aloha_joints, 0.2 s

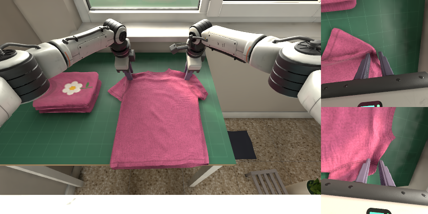R joints 81 7 -100 37 -95 62 -57, 689 -131 788, 28 0 -96, 96 0 28, 28. L joints 77 10 -89 39 75 -66 -58, 689 148 789, 28 0 -96, 96 1 28, 28. Torso joints 337. Base. Head 0 55. Camera 142 0 1295, 57 0 -82, 0 -100 0
[1.352, 0.175, -1.556, 0.680, 1.303, -1.149, -1.005, 0.22, 1.412, 0.125, -1.750, 0.644, -1.661, 1.086, -0.987, 0.22, 0.337, 0.000, 0.000, 0.000, -0.001, 0.962]

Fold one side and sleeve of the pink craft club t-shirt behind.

[1.353, 0.176, -1.556, 0.681, 1.302, -1.149, -1.005, 0.22, 1.412, 0.124, -1.750, 0.644, -1.661, 1.086, -0.987, 0.22, 0.337, 0.000, 0.000, 0.000, -0.001, 0.961]
